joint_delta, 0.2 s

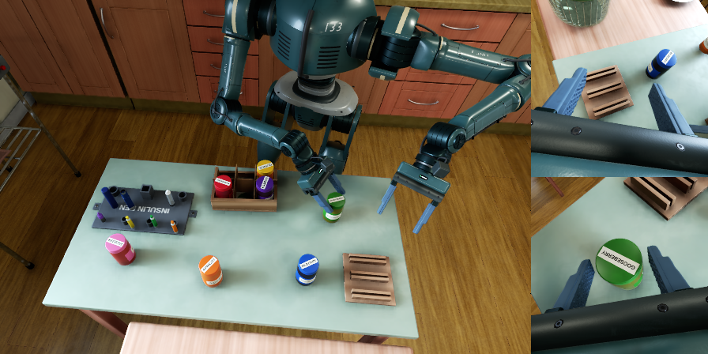R joints 34 0 -65 95 -140 62 -10, 358 208 89, 12 72 -69, 99 -17 0, 66. L joints 100 98 -109 130 -124 39 36, 443 366 230, 75 -14 -64, -18 -98 0, 76. Torso joints 434. Base. Camera 934 245 909, -55 -24 -80, -42 91 1

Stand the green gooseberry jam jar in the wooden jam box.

R499500499499500498499460 B500500500
